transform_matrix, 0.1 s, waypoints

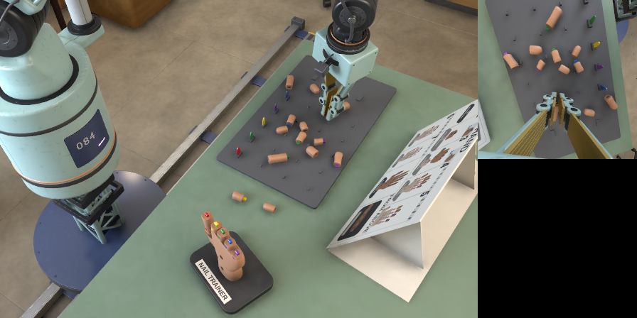R 636 378 39, -9 7 -99, -92 38 11, 7. Base. Camera 972 -484 968, -37 51 -78, 84 55 -5
matrix: -0.383 -0.919 -0.090 0.636 -0.923 0.378 0.067 0.378 -0.027 0.109 -0.994 0.039; gripper: 0.007
base: 0.000 0.000 0.000

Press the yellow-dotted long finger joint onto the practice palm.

matrix: -0.368 -0.919 -0.140 0.633 -0.925 0.377 -0.042 0.364 0.092 0.114 -0.989 0.075; gripper: 0.000
